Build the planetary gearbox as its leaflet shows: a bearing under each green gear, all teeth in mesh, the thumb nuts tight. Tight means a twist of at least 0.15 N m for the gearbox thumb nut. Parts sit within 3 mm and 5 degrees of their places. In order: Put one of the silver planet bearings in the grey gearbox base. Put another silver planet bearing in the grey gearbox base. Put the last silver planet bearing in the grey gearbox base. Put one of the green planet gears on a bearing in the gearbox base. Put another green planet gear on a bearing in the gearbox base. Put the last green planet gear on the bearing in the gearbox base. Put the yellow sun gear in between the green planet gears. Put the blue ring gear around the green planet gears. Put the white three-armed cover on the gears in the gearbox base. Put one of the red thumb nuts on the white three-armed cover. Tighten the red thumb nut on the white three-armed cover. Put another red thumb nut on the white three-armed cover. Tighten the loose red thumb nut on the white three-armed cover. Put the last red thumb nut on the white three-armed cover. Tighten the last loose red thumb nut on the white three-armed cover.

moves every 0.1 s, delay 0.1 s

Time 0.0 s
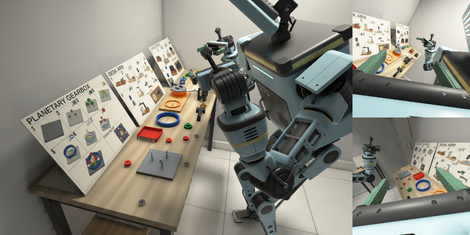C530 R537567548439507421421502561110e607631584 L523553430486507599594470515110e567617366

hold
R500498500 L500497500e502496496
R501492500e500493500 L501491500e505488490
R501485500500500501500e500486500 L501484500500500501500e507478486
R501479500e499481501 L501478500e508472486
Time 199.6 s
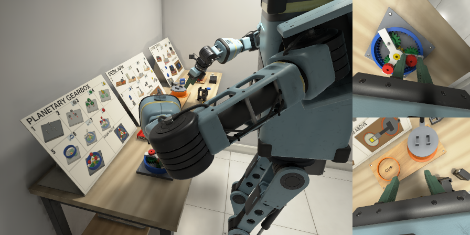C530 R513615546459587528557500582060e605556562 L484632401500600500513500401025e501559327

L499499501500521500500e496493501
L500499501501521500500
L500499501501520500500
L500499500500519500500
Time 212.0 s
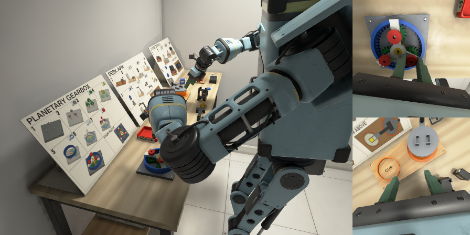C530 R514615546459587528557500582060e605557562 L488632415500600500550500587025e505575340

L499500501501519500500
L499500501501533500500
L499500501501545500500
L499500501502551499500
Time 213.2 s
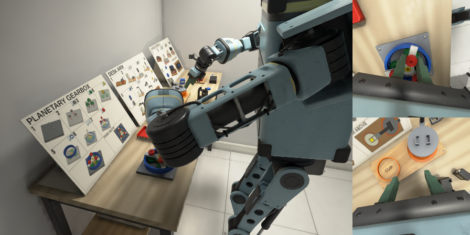C530 R513615546459587528557500582060e605557562 L488632415500600500566500425025e498564340

L501499501501551499500
L501499501501552499500
L501499501501552499500
L501499501501552499500
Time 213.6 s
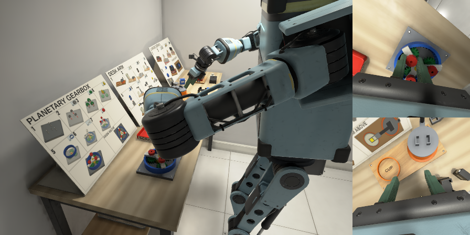C530 R513615546459587528557500582060e605557562 L488632415500600500496500400025e496560340

L501499500501552500500
L501499500502552500500
L501499500501550499500e495488502
L501499500501541499500
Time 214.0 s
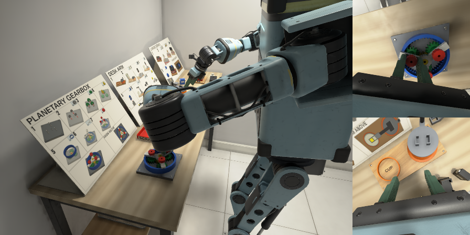C530 R513615546459587528557500582060e605556562 L488632416500600500428500431025e494556341

L500499500500530499500
L500499500500516500500
hold
L500499500500501500500
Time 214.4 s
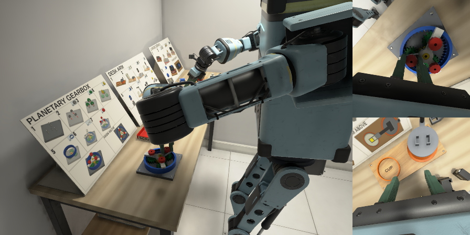C530 R513615546459587528557500582060e605557562 L488632416500600500408500462025e493553342

hold
hold
L500499500500491500515
L500499500500480500510
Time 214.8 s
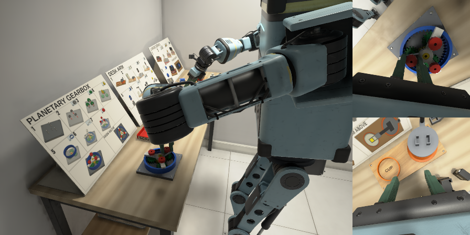C530 R513615546459587528557500582060e605556562 L488632416500600500408500461025e493553342

L500499499500465500500
L501501499499451500500
L500501500499445500500
L500500500499444500500
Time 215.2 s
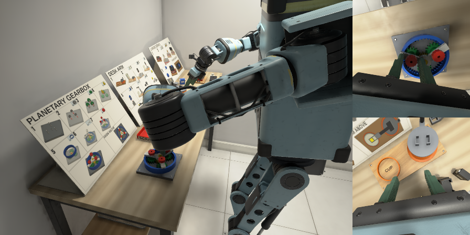C530 R513615546459587528557500582060e605556562 L488632416500600500445500417035e494555341

L500500500500444500500
L500501500499444500500
L500500500499444500500
L500500500499444500500
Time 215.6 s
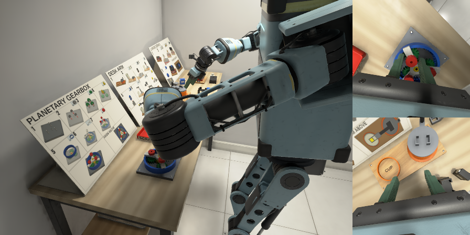C530 R513615546459587528557500582060e605557562 L488632416500600500525500403035e496560340

L500500500499444501500
L500500500499444501500
L500500500500445500500
L500501500499444500500
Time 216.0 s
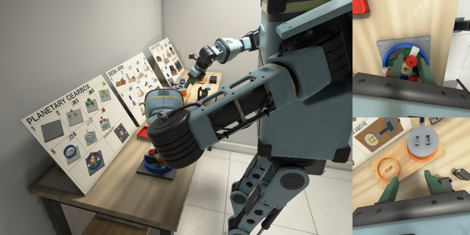C530 R513615546459587528557500582060e605557562 L488632416500600500588500453035e498565340

L500500500499444500500
L500500500499444501500
L500500499499444501500
L501501500499444500500
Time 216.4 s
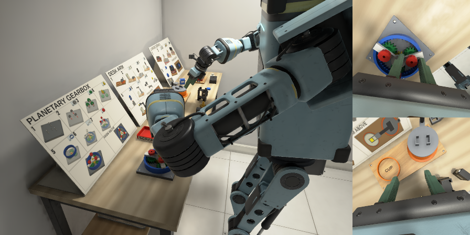C530 R513615546459587528557500582060e605556562 L488632415500600500594500534035e501570339

L501500500499445500500
L500500500499444500500
L500500501499444501500
L500501500499444501500
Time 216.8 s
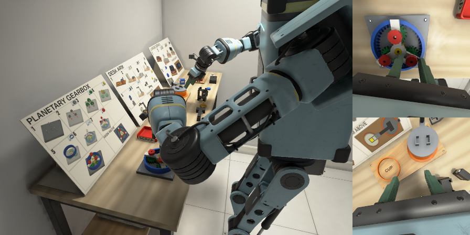C530 R513615546459587528557500582060e605556562 L488632415501600500539500592035e505576339

L500500500499444500500
L500500500499444500500
L500500500499444500500
L501500500499444500500
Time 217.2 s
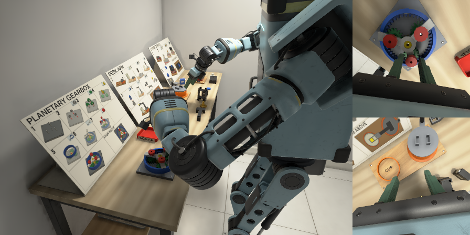C530 R513615546459587528557500582060e605556562 L488632415500600500458500591035e509582341

L500500500499444501500
L500501501499446501500
L500501500499457500500
L500500500499471500478
